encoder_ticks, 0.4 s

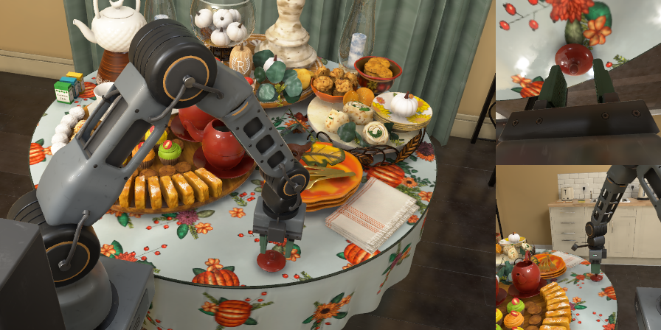R joints 50 33 116 0 31 -50, 323 -314 813, 1 -1 -100, 0 -100 1, 39. Torso joints 461. Camera -461 -360 1634, 78 11 -62, 18 -98 5
2618,2421,3363,2049,2401,1477,39,461

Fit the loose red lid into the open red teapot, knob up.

2612,2445,3377,2050,2363,1482,32,461
